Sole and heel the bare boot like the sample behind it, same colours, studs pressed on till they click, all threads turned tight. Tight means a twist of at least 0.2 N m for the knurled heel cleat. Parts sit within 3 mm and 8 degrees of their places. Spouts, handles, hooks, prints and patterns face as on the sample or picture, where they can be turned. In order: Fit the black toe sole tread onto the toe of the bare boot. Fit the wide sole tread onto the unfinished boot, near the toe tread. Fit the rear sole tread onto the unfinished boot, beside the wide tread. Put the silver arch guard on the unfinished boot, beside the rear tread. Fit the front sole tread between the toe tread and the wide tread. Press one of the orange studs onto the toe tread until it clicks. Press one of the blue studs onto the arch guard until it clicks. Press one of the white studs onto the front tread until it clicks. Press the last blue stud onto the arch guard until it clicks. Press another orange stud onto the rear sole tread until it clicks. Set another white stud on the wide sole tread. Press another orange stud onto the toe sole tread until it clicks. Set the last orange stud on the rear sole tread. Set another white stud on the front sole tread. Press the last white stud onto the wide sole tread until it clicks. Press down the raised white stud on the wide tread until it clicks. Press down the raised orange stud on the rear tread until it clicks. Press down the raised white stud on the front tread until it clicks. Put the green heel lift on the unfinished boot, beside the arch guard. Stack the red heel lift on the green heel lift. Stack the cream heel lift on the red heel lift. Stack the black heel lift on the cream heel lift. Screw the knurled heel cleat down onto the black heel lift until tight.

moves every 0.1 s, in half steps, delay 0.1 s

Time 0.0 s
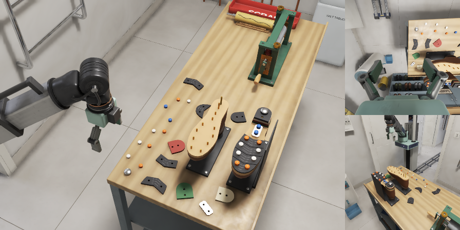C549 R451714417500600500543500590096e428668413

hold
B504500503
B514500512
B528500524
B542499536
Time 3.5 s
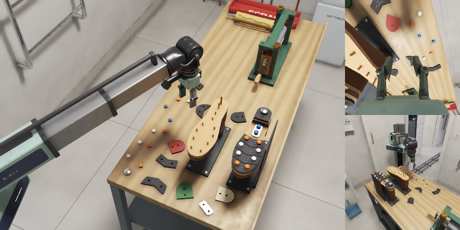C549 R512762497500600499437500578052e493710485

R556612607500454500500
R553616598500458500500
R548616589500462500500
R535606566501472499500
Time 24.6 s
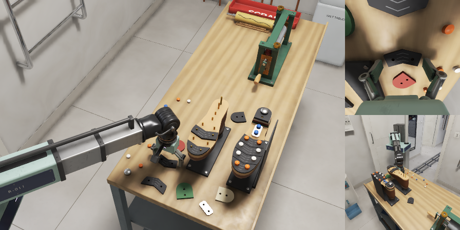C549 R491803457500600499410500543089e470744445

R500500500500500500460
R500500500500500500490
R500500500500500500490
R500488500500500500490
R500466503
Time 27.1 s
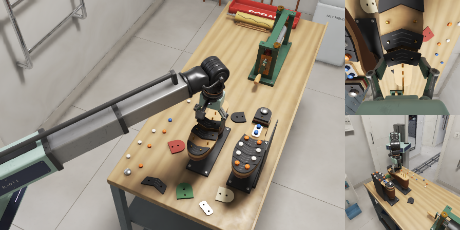C549 R529755466500600500409500542079e506702455

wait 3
R499502499499502501500
R499504499
R500508497
R499512499500502500500
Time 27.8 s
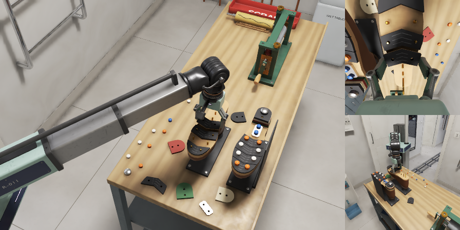C549 R529756466500600499410500543079e507703455

R500514500
R500514500
R500514500
R500514500
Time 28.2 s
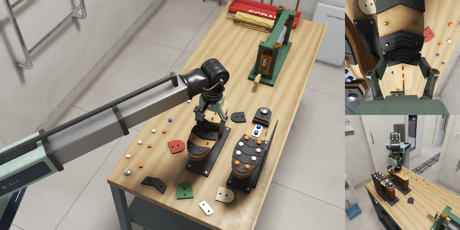C549 R529758466500600499410500544079e506705455

R500514500
R500510500
hold
hold
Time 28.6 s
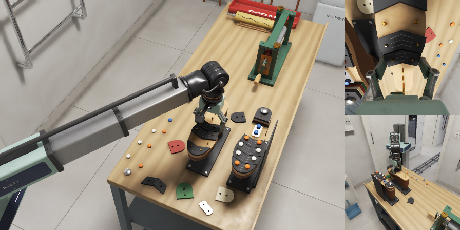C549 R529760466500600499410500544079e506707455

hold
R500502500500500500510
R500502500500500500509
hold
hold
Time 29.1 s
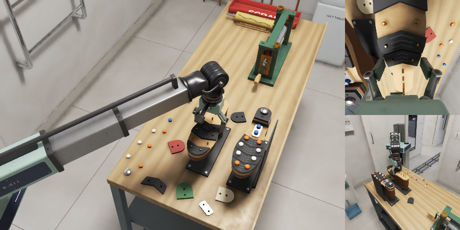C549 R529761466500600499410500544089e506707455

hold
R500492500
R500480500
R498468486500494500500
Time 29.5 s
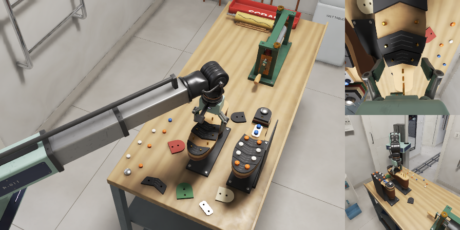C549 R528760466500600499410500544088e506707455

R493464466500484500500
R487466427500468500500
R481470386501450501500
R479484355501434501500
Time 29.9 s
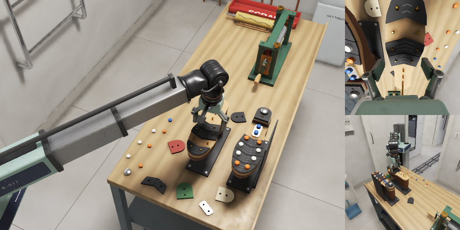C549 R527755459500600499406500534088e505702451

R479504337501424501500
R483534335500422500500
R488564344500422500500
R495594360500426500500
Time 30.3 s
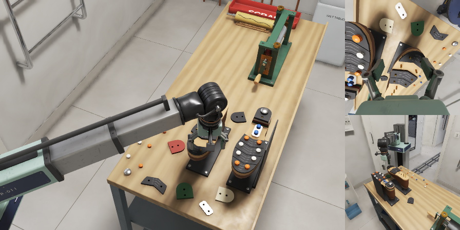C549 R524756434500600500400500494088e501702429

R500620377500432500500
R502638394499440499500
R503648410499450499500
R502638432499462499500
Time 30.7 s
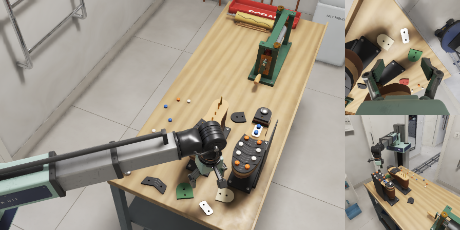C549 R524775414499600501409500458088e500717410

R503616456497474500500
R502580476
R500544492
R500518497
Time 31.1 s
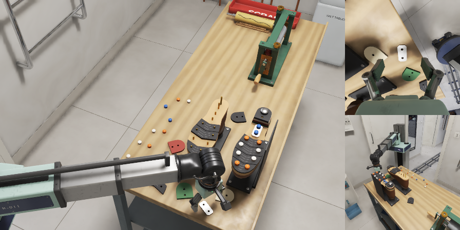C549 R524793407499600500416499446088e500736403

hold
R500502500
hold
R500504500
R501520501501500499500
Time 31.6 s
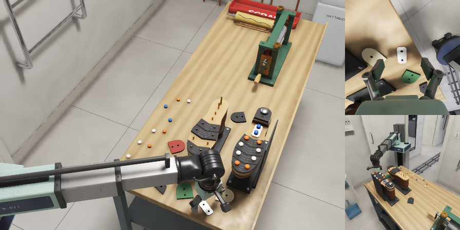C549 R524794407500600499416499446088e500736403

R501534501
R501540501
R501532501
R500520500
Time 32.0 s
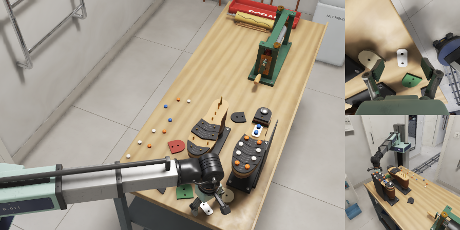C549 R524799407500600500416500446088e500740402

R500510500
hold
hold
R500500500500500500460
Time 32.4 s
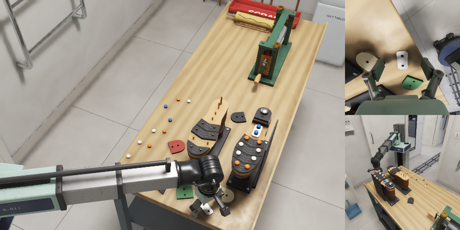C549 R524801407500600500416500446088e500742402

R500500500500500500460
R500500500500500500460
R500500500500500500460
R500500500500500500460
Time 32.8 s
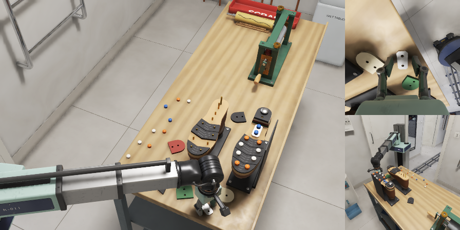C549 R524801407500600500416500446039e500742402

R500500500500500500460
hold
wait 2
R501484501
R503460503500502500500
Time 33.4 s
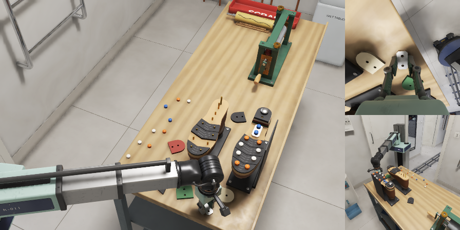C549 R524801407500600500416500446025e500742402

R508426514500508500500
R515394527500516500500
R521372543500526500500
R528362556500534500500
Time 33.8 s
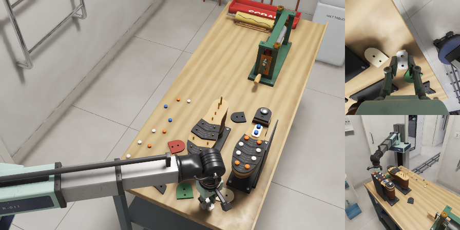C549 R525791408500600500414500449025e501734404

R530364568500542500500
R533368579500546500500
R531376594500550500500
R529386607500554500500
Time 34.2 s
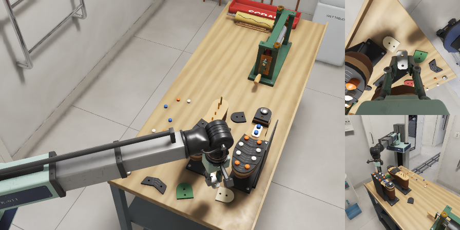C549 R531767420500600500404500471025e507711416

R524404623500556500500
R518422634501558501500
R509446645501560501500
R502464651501558501500
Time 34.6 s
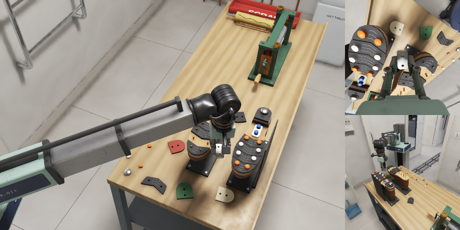C549 R534753437500600499400500497025e511700429

R493484654503556500500
R489500652501552499500
R488514631501546499500
R491524602500534500500
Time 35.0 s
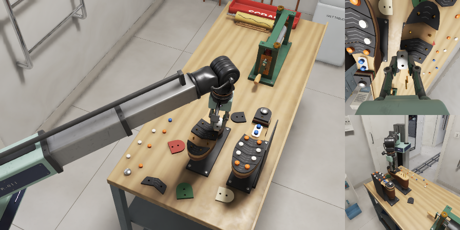C549 R534749461500600500404500528025e512696451

R494526563501522501500
R496520534
R498512513
hold
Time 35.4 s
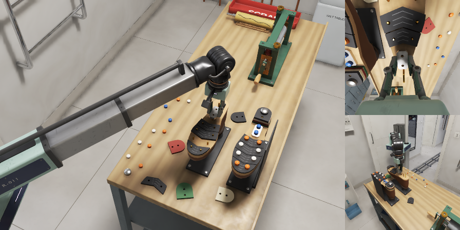C549 R533753475500600500410500543025e511700463

hold
hold
hold
R500504500
R500508500499496499500
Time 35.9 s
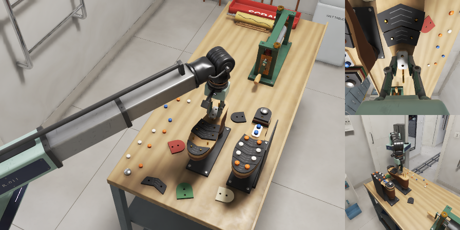C549 R533753475500600500410500543025e511700463

R499512501
R499514501
R499516501
R500516500
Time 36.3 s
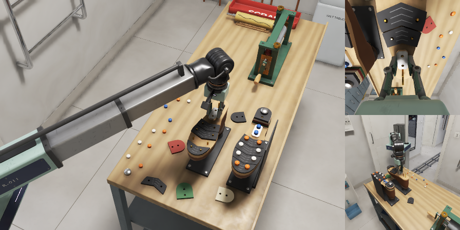C549 R533755475500600500409500542025e511702463

R500516500
R500516500
R500514500
R500512500
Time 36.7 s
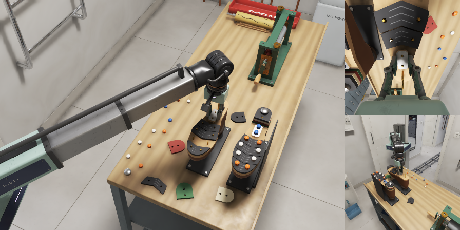C549 R533758475500600500409500542025e511704464

hold
hold
R500500500
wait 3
R500500500500500500540
R500500500500500500540
R500500500500500500540
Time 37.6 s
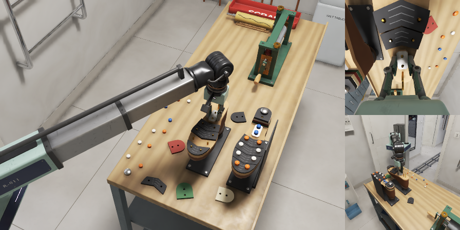C549 R533758475500600500409500542025e511705463

R500500500500500500540
R500500500500500500540
R500500500500500500531
hold
